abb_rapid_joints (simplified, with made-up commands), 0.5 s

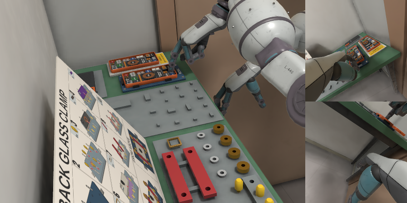R joints -16 13 -15 121 -6 -62 20, 352 -147 677, -9 -2 -100, 100 3 -9, 119, tips 21 -14 152, 30 130 154, 6 130 154. L joints 44 15 -70 115 0 -106 80, 498 -110 877, 1 0 -100, -98 -21 -1, 0, tips 45 -96 117, 40 -138 149, 7 -50 81. Torso joints 553. Base. Camera 585 902 1407, 6 -84 -54, -99 1 -11
T_ROB_R: MoveAbsJ [-16.1,13.0,-14.8,120.8,-6.3,-61.9,19.5], v10, fine, tool0;
T_ROB_R: g_MoveTo 119.0;
T_ROB_R: Set_thumb [21.3,-13.7,151.9];
T_ROB_R: Set_index [29.9,129.6,153.6];
T_ROB_R: Set_middle [5.8,130.3,154.5];
T_ROB_L: MoveAbsJ [44.1,15.2,-70.1,115.1,-0.2,-106.4,80.4], v10, fine, tool0;
T_ROB_L: g_MoveTo 0.0;
T_ROB_L: Set_thumb [44.7,-95.9,116.9];
T_ROB_L: Set_index [40.3,-137.9,148.7];
T_ROB_L: Set_middle [7.3,-50.2,80.5];
Set_torso [553.0];
Set_base [0.0,0.0,0.0];

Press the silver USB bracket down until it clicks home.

T_ROB_R: MoveAbsJ [-16.1,13.0,-14.7,120.9,-6.3,-61.9,19.5], v10, fine, tool0;
T_ROB_R: Set_thumb [21.2,-13.5,151.9];
T_ROB_R: Set_index [30.0,129.5,153.6];
T_ROB_R: Set_middle [5.7,130.2,154.5];
T_ROB_L: MoveAbsJ [44.8,15.0,-69.6,115.7,0.6,-107.4,79.9], v20, fine, tool0;
T_ROB_L: Set_thumb [44.9,-96.4,117.0];
T_ROB_L: Set_index [40.3,-137.0,149.1];
T_ROB_L: Set_middle [7.3,-50.2,80.4];
Set_base [-0.1,0.0,0.0];
